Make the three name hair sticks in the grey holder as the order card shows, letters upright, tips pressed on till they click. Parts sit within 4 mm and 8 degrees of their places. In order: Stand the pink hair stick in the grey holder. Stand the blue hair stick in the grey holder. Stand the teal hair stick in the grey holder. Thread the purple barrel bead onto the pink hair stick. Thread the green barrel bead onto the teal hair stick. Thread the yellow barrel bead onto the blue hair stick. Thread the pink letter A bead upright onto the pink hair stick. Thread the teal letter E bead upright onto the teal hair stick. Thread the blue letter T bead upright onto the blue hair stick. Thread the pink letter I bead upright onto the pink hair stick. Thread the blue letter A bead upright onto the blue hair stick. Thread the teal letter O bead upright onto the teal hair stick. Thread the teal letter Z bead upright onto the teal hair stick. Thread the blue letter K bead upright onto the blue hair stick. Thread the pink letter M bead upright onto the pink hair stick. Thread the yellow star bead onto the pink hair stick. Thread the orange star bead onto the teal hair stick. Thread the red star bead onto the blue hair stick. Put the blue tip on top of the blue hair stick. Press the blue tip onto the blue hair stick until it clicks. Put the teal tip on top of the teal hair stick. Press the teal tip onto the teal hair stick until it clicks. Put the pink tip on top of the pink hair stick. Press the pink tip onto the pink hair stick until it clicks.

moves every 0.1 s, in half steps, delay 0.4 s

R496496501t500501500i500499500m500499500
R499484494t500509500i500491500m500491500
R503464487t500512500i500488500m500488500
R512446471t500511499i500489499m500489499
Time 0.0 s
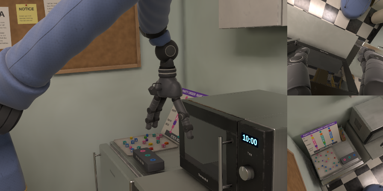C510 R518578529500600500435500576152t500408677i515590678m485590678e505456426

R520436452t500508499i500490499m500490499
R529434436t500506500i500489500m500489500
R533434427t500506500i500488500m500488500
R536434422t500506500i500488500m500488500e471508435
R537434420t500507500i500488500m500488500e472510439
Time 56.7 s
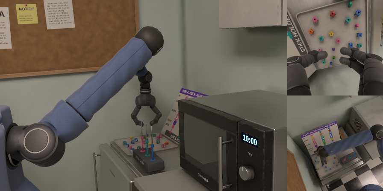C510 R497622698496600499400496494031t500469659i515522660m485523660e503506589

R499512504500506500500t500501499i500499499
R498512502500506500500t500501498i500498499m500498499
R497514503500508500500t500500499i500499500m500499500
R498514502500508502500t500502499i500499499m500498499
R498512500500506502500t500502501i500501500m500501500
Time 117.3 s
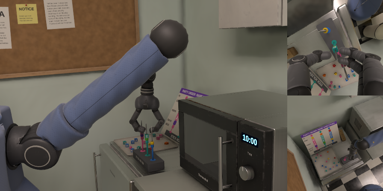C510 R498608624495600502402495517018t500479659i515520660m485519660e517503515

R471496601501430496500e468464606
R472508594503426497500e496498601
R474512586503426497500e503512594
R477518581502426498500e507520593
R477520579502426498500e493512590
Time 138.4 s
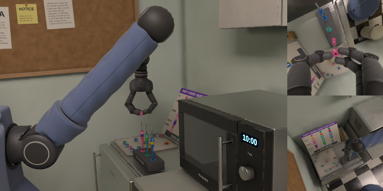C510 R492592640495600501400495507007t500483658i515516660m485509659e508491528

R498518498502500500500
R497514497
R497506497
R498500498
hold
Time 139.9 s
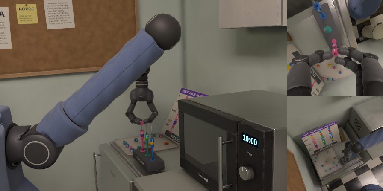C510 R492604639495600502401495509006t500483659i515515660m485509659e514498530

Rt500497500i500502500m500503500
Rt500496500i500504500m500505500
Rt500495500i500505500m500505500
Rt500498500i500502500m500508501
Rt500500499
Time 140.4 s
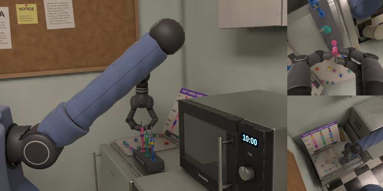C510 R492611639495600502401495509007t500483659i515516660m485509659e517501531

hold
Rm500502500
hold
hold
hold
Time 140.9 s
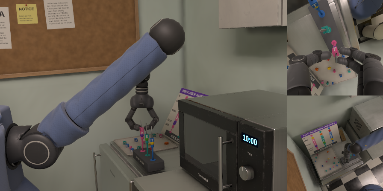C510 R492611639495600502401495509018t500478659i515520660m485517660e517501531

R500470498
R498444500
R494428512
R492432526
R491466559500502500500
R486508591500506500500
R483536606498506500500
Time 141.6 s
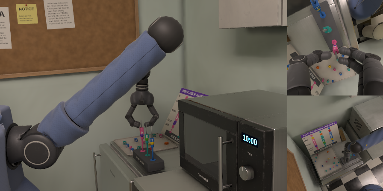C510 R492605640495600502401495509018t500479658i515519660m485519660e515499530

R483542606500506500500
R482542604502506500500
R482544602504508501500
R482550602504508501500
R484552600504508499500
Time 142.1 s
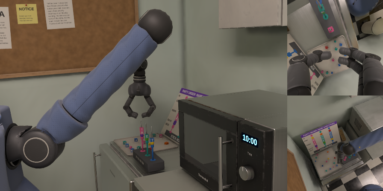C510 R489600658495600501401495512018t500479658i515519660m485519660e507493548

R483556598504506499500
R484560592504506499500
R488562574504506501500e501556580
R492562555e516564562
R495556534504502499500e520556543
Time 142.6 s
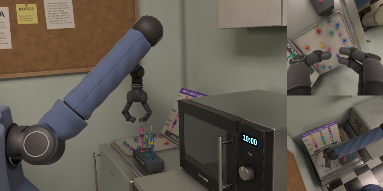C510 R485614687495600500402495519018t500479658i515519660m485519660e501497578

R497546515504502499500e514538526
R497530503e511524512
R497514497
R497506497
hold
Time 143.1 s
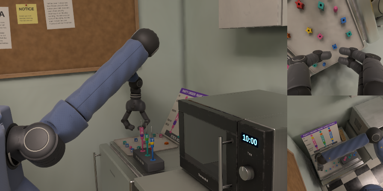C510 R482630705495600501403495522018t500479658i515519660m485519660e499508598

hold
R500498498
hold
hold
R498510498
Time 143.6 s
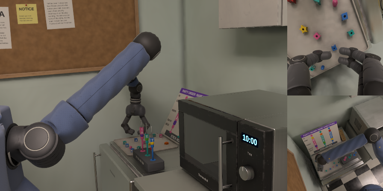C510 R482636706495600502403495523018t500479658i515519660m485519660e500511599

R497522497
R499530496
R500528498500502500500
R498524498
R498518498
R498510498
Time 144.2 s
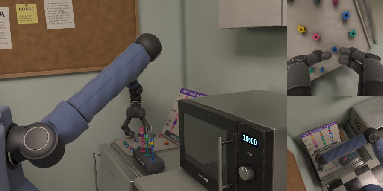C510 R482639706495600502403495523018t500479658i515519660m485519660e501512599

hold
hold
Rt500504500i500496500m500496500
Rt500505500i500495500m500495500
Ri500495500m500495500
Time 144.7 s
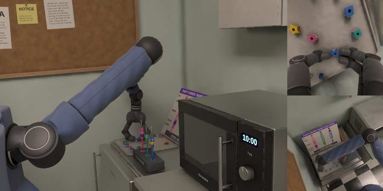C510 R482645706495600502403495524018t500479658i515519660m485519660e502515601

R499496496t500504500i500495500m500495500
Rt500498500i500500499m500495500
Ri500500499m500495500
Rm500495500
Rt500502500i500499500m500500499
R498496498t500504499i500497499m500500499
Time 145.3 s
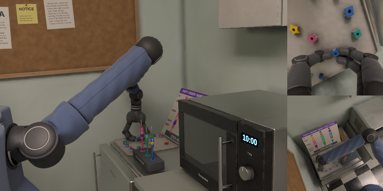C510 R482645706495600502403495523008t500483659i515516661m485513660e502515601

hold
Ri500497499
R498494498
R498490498
R498486498m500499500
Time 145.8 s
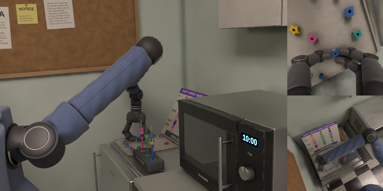C510 R482645706495600502403495523007t500483658i515515660m485509659e502515601

R500482498
R500480498
R498478498
R498478498
R498478498
R498484498
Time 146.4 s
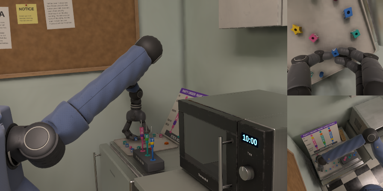C510 R482643706495600502403495523006t500483659i515515660m485509659e502514600

hold
hold
hold
R500472492500498500500
R502446481
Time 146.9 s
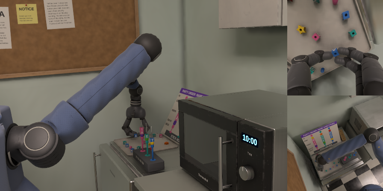C510 R482639706495600502403495523006t500483659i515515660m485508659e501512599

R504428462500498500500
R510424444500498500500
R514424427500496500500
R518426414
R516428406498496498500
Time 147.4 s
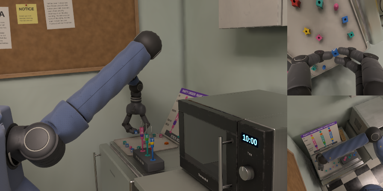C510 R483632703495600502403494523006t500483659i515515660m485508659e501510596

R517434402498494498500
R519438401498494500500
R520442399496494501500
R520446395496494499500
R520450395496494499500e522502407
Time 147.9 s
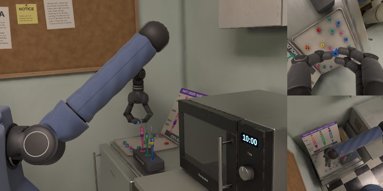C510 R487612682495600504402494519006t500483659i515515660m485508659e507501573

R520454395496494499500e521506409
R520458397496496499500e512504409
R518460400496496499500e501498412
R519462401496494499500e469464409
R519466401e441438403
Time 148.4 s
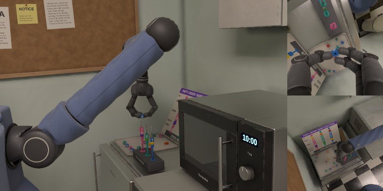C510 R493598655494600503401494514006t500483659i515515660m485508659e514500545

R518466396498496498500e449456399
R518474400e475490405
R521484409498498500500e488504419
R515500431
R507514457498498498500
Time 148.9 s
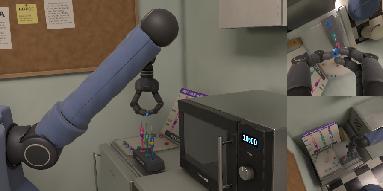C510 R499589628495600502401494510006t500483659i515515660m485508659e510494518

R501520479498498498500
R498514492
R498508498
R498504498
hold
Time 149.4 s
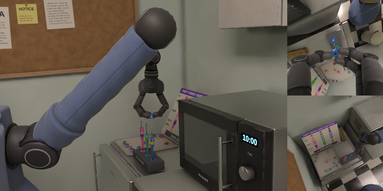C510 R503589609494600502400494508006t500483659i515515660m485508659e506495497

hold
R498498498
R498508498500498500500
R498516498500496500500
R498520498
R498518498
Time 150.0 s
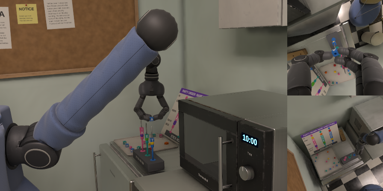C510 R503591609495600502400494508006t500483659i515515660m485508659e507496497

R498516498
R498514498
R495508497
hold
hold
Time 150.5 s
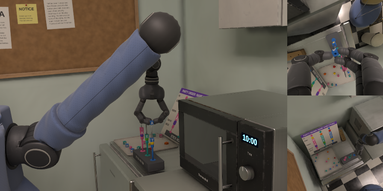C510 R503596609494600501400494506006t500483659i515515660m485508659e510498498

hold
hold
R500498498
hold
hold
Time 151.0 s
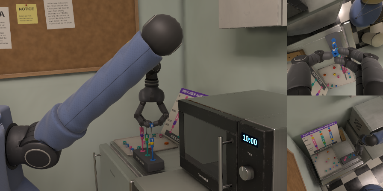C510 R503598609494600501400494506006t500483659i515515660m485508659e511500498

hold
R498512498
R498530498
R498542498
R498542498
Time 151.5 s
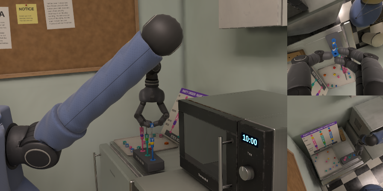C510 R503599609494600501400494506006t500483659i515515660m485508659e511500498

R498536498
R497524497
R495510497t500501500i500499500
Rt500499500i500501500m500501500
Rt500498500i500502500m500503500
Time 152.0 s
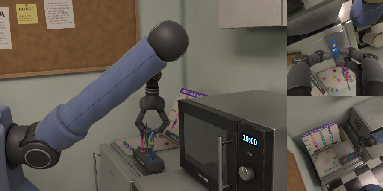C510 R503607609494600501400494506006t500483659i515515660m485508659e515504499

Rt500496500i500504500m500504500
Rt500495500i500505500m500505500
Rt500498500i500502500m500508501
hold
Rm500505501
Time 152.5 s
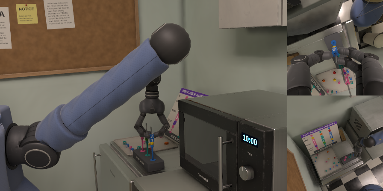C510 R503611609495600501400494506008t500482659i515517661m485509659e517506499

hold
hold
hold
R500472498
R500446500
R497424507500498500500
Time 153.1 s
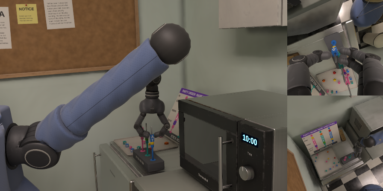C510 R503611609495600501400494506018t500479659i515520661m485519660e517506499

R498420519500494500500
R502440553500488500500e475456553
R503466587500482498500
R505488605500478498500e502482610
R505496605500476500500e508496609
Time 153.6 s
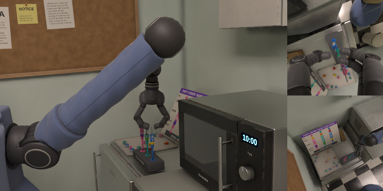C510 R503599610494600502400494505018t500479659i515520661m485519660e513501499

R504502602500474500500e501494606
R503504598502472498500e491488605
R502508600503470497500e497500603
R504514602504468499500e495508606
R507522605502466500500e486506610
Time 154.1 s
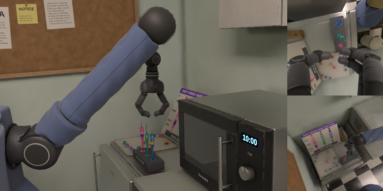C510 R505593635495600499401494486018t500479659i515520661m485519660e509492521

R506526607502464498500
R503530606502464498500
R505534603502464500500
R507538603502464500500
R507542603504466499500
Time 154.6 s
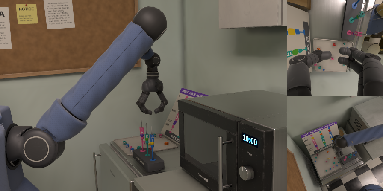C510 R506596660495600497408495461018t500479659i515520661m485519660e504490551

R506548601504466499500e489550605
R505552595502468500500e493560604
R506558591502470500500e490564603
R503562587502472500500e499578597
R505564575502476498500e511590586
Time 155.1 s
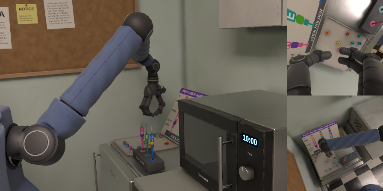C510 R507606689497600495426494433018t500479659i515520661m485519660e493492583

R505562560503480497500e513584569
R503556540502484500500e507564550
R500548520502490500500
R498536509
R500522500502498500500
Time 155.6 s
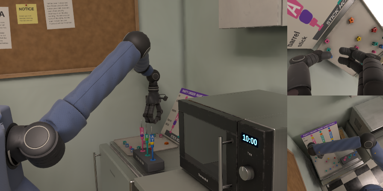C510 R509624716498600494449493414018t500479659i515520661m485519660e490509610

R500510498
R500504498
hold
hold
hold
